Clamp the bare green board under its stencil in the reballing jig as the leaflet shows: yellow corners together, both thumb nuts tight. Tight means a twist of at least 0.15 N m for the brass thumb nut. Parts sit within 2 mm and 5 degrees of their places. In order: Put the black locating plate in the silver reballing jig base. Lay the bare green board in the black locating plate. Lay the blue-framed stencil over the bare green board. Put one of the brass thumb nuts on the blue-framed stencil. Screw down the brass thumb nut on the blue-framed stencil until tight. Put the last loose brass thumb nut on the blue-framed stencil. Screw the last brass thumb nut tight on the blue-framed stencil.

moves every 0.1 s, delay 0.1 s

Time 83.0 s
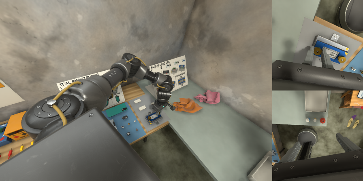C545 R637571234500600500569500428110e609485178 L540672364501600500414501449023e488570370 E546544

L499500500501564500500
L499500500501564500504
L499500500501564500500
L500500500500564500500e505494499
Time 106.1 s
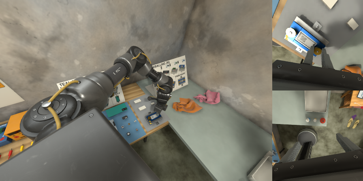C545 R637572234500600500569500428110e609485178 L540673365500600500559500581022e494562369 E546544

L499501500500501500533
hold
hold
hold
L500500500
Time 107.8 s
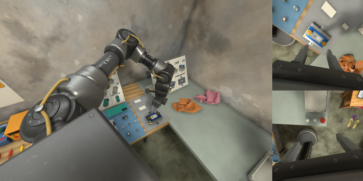C545 R637572234500600500569500428110e609485178 L533648359501600500560499580055e484545372 E546544

hold
hold
L500500500
hold
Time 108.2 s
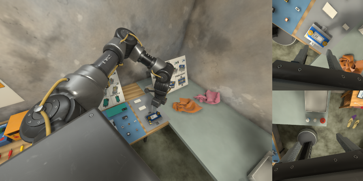C545 R637572234500600500569500428110e609485177 L532648358500600500560500580055e483545372 E546544

hold
hold
hold
hold
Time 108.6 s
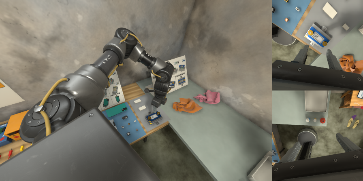C545 R637572234500600500569500428110e609485177 L532648358500600500560500580055e483545372 E546544

hold
hold
hold
hold
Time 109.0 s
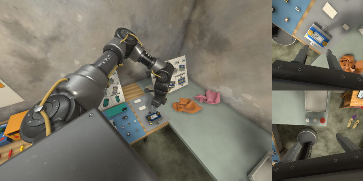C545 R637572234500600500569500428110e609485177 L532648358500600500560500580055e483545372 E546544

done
